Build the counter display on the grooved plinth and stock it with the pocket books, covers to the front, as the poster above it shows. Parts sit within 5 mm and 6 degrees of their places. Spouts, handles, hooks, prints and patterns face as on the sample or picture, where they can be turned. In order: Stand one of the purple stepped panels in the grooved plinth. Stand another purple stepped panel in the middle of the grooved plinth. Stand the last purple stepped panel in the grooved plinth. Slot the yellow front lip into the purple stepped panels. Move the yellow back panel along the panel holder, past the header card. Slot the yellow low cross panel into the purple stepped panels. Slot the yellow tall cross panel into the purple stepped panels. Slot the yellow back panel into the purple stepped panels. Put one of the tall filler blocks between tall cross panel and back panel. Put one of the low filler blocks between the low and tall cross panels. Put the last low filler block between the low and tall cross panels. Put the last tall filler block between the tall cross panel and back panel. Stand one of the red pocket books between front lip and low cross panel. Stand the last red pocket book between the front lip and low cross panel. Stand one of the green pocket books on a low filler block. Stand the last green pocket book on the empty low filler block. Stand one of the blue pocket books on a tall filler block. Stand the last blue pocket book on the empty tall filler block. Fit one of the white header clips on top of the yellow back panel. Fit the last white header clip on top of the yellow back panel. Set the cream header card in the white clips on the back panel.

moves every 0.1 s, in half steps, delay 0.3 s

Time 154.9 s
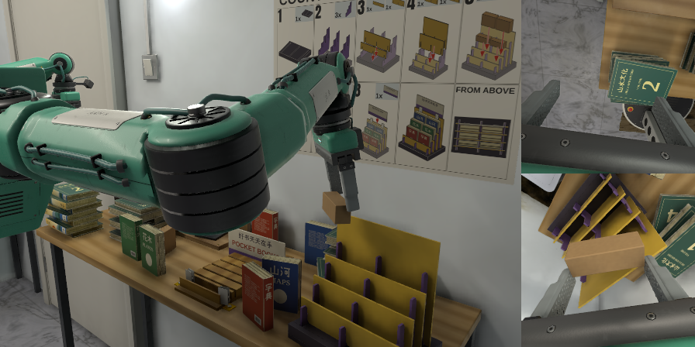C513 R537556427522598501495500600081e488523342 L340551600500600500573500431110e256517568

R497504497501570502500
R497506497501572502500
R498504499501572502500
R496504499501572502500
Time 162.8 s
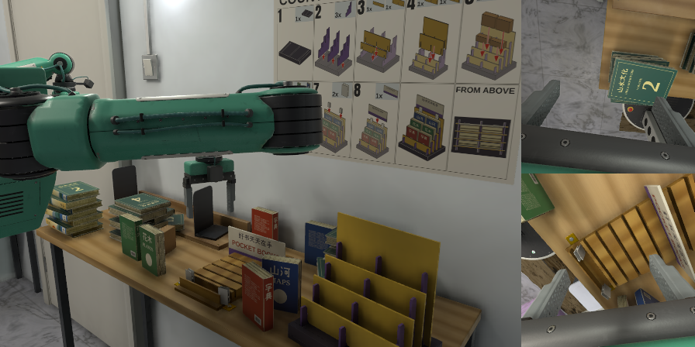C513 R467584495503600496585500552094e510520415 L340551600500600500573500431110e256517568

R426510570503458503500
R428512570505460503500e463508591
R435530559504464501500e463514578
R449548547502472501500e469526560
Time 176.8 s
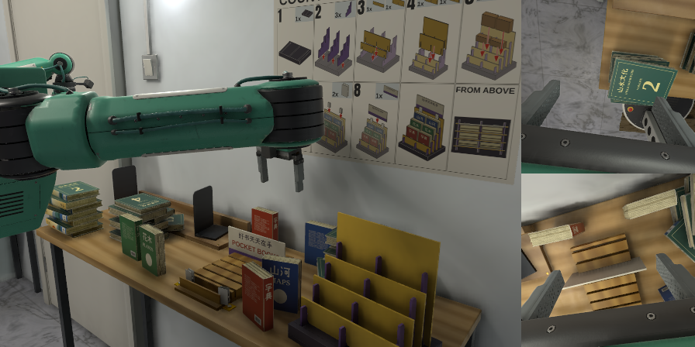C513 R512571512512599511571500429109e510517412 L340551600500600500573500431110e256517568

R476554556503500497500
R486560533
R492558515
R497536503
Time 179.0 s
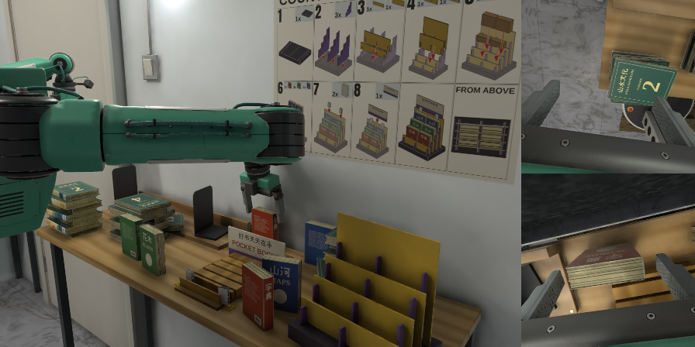C513 R502600535515598516574500432109e506530435 L340551600500600500573500431110e256517568

R499500498500500500466
hold
hold
hold
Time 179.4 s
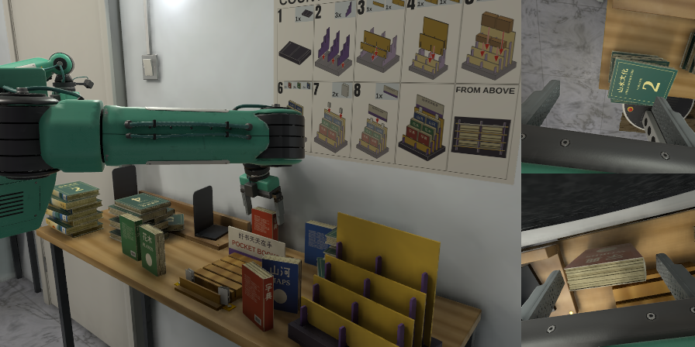C513 R502601535515598516574500433109e506530435 L340551600500600500573500431110e256517568

hold
R499502498500500500493
R499502498500500500504
hold
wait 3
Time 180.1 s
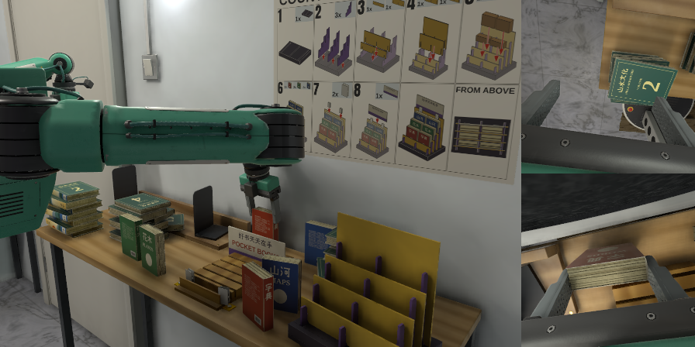C513 R502601535515598516574500432081e506530435 L340551600500600500573500431110e256517568

R499484498
R499464498
R500436494502496499500
R503416487500490500500e507456479 Le500498500
R505408474500480500500e509450464
R510408460502468499500e512458445
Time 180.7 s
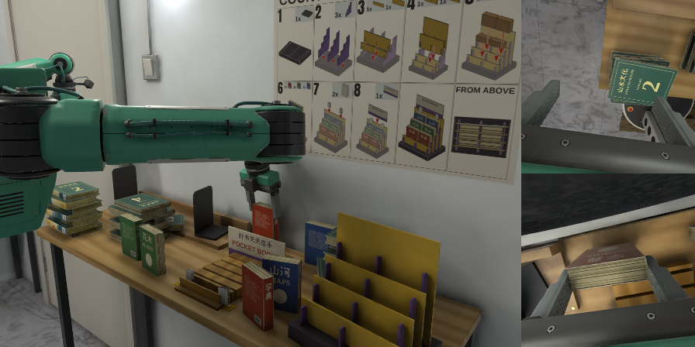C513 R502596535515598516574500433081e506529435 L340551600500600500573500431110e256517568

R515420440502454501500e513470428
R519436426501442502500e512478416
R521456418500434500500e509488411
R520472414502430499500
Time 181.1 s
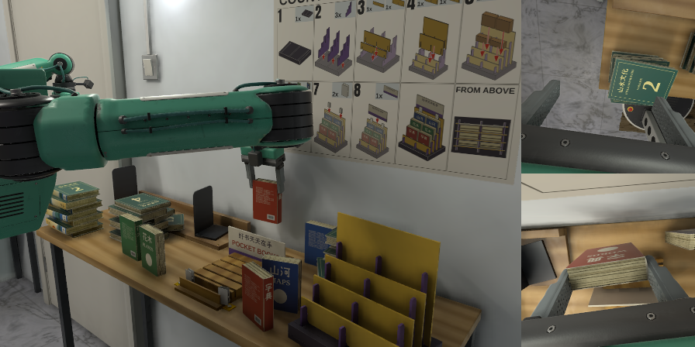C513 R504574526510597520588500453081e509518422 L340551600500600500573500431110e256517568

R521478411502430499500
R523482411502430499500
R521482411500430500500
R521482411499430498500e491502428
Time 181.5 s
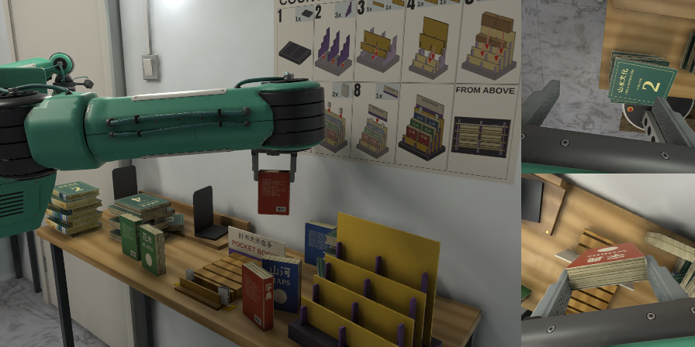C513 R509567510501597522600500497081e511517406 L340551600500600500573500431110e256517568

R521482411501430498500e488496435
R523482409502430499500e487500437
R523482409500430500500e486504442
R523482409499430498500e486502450
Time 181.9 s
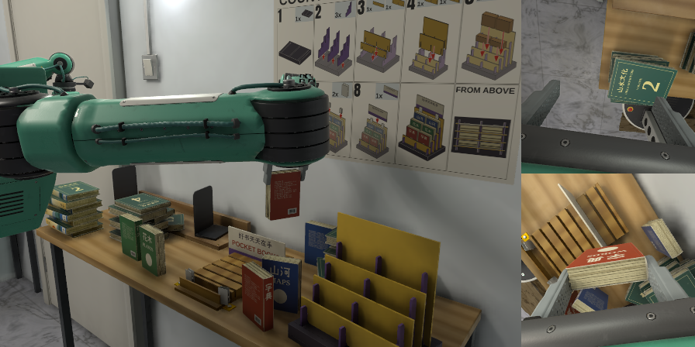C513 R514563490490598519587500549081e509519389 L340551600500600500573500431110e256517568

R523484409501430498500e485502454
R523482411502430499500e483498455
R525482408502430499500
R525480408499430498500
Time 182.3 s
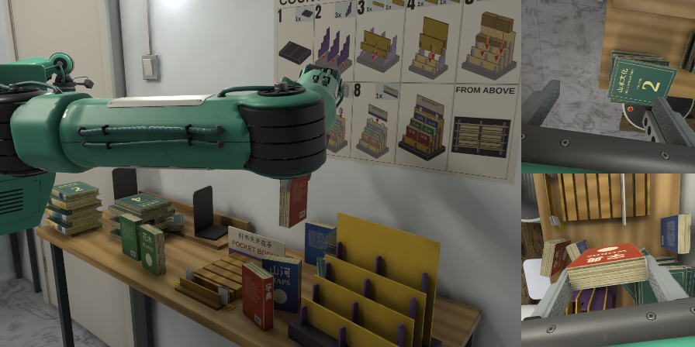C513 R519559470481598511549500587081e506519376 L340551600500600500573500431110e256516568

R525482408499430498500
R527484410501428498500
R527494410502428499500
R525510410500432500500
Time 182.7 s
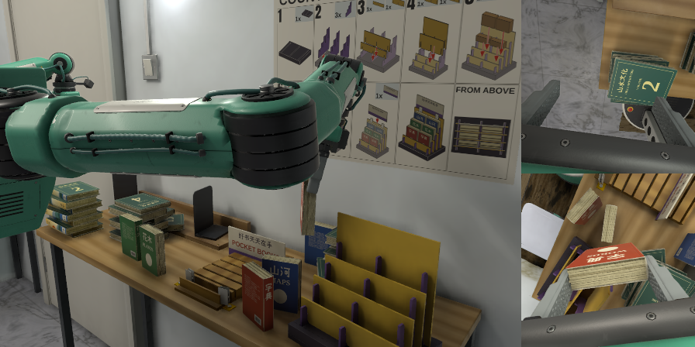C513 R525554447479598498491500600081e501519363 L340551600500600500573500431110e256517568

R522542421499442498500
R517568439501454498500
R510574462500470500500
R503564482500486500500
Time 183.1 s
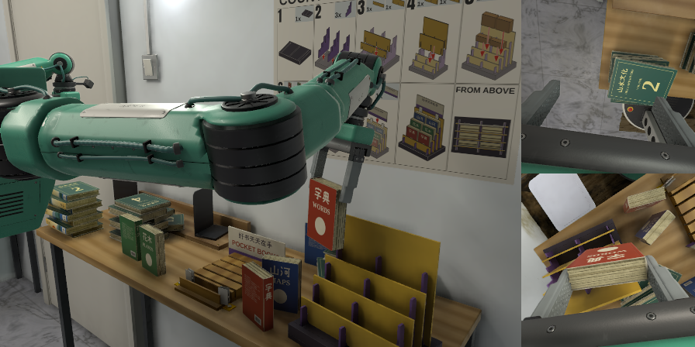C513 R531557429483598488444500583081e497522354 L340551600500600500573500431110e256517568

R499538496
R498512499
hold
hold
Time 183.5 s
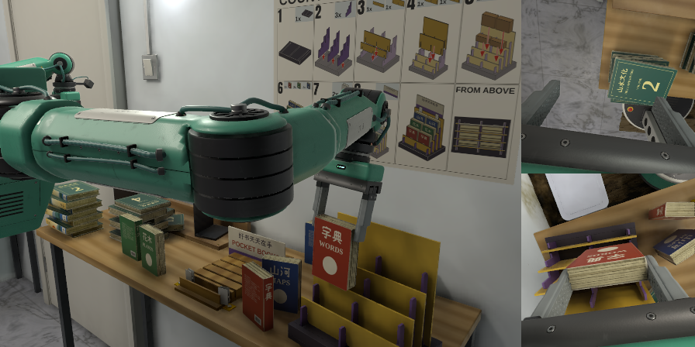C513 R533571424484598486432500574081e494524350 L340551600500600500573500431110e256517568

hold
hold
R498500501
hold
R498500501
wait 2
R495510497
R495522495498500499500
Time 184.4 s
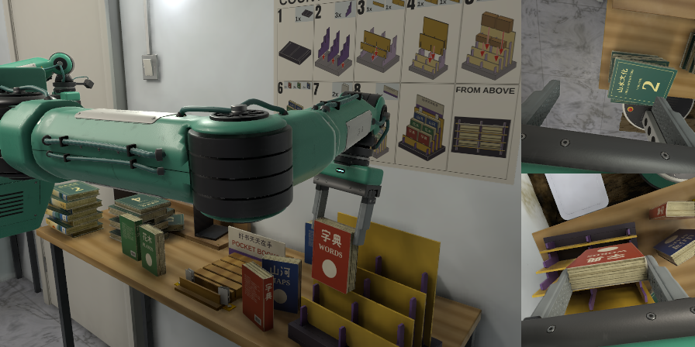C513 R533571424484598486432500574081e494524350 L340551600500600500573500431110e256517568

R497526497
R498524501
R498518501
R499512498
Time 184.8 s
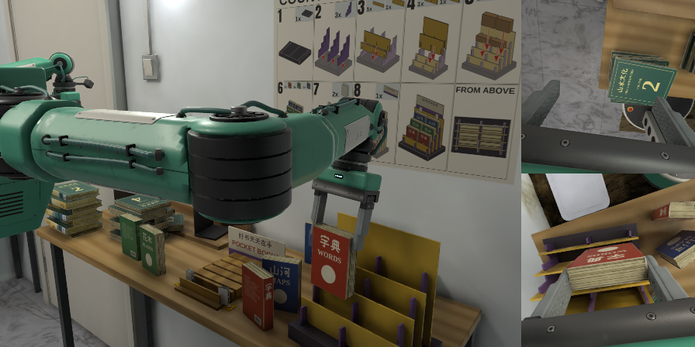C513 R532575424485598485432501574081e494524350 L340551600500600500573500431110e256517568

R499506498
hold
hold
R502510499
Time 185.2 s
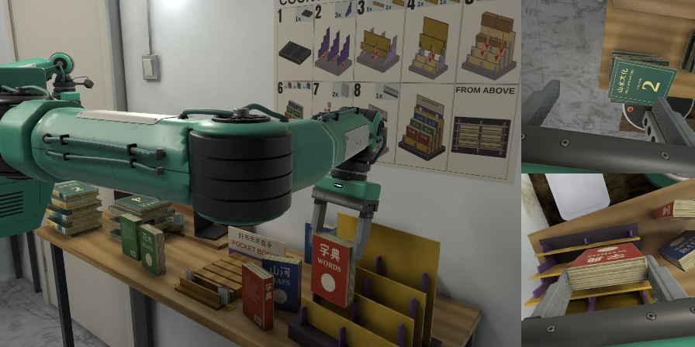C513 R533578424485598485432501574081e494525350 L340551600500600500573500431110e256517568

R505522503
R502530501
R500534500e502498499
R498536499e502498499
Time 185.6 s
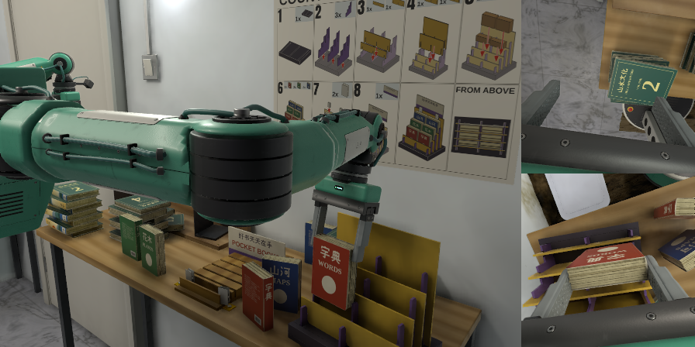C513 R533579424485598485432501574081e494525351 L340551600500600500573500431110e256517568

R496538499
R495540497
R496534499
R498524499
